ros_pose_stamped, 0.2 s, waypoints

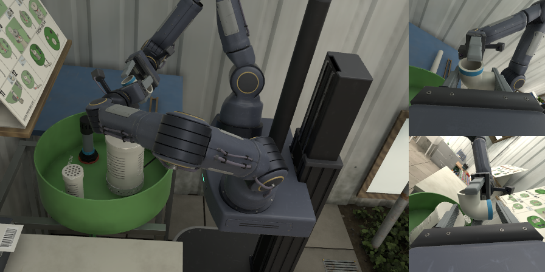R 405 -41 1087, 16 99 0, 58 -10 81, 82. L 396 -53 1089, -28 -94 -17, -80 13 59, 64. Base. Camera 307 965 1749, -9 -77 -63, -99 1 13
right_pose: {position: {x: 0.4055, y: -0.0412, z: 1.0868}, orientation: {x: -0.274, y: -0.650, z: -0.690, w: 0.164}}
right_gripper: {position: 0.0817}
left_pose: {position: {x: 0.3957, y: -0.0531, z: 1.0886}, orientation: {x: 0.626, y: -0.438, z: 0.202, w: 0.613}}
left_gripper: {position: 0.0643}
base: {forward: 0.0000, left: 0.0000, turn_left: 0.000}

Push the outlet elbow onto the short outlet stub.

right_pose: {position: {x: 0.4013, y: -0.0802, z: 1.0817}, orientation: {x: -0.295, y: -0.661, z: -0.671, w: 0.159}}
left_pose: {position: {x: 0.3955, y: -0.0534, z: 1.0888}, orientation: {x: 0.626, y: -0.438, z: 0.203, w: 0.612}}
left_gripper: {position: 0.0500}
base: {forward: -0.0001, left: -0.0001, turn_left: 0.000}
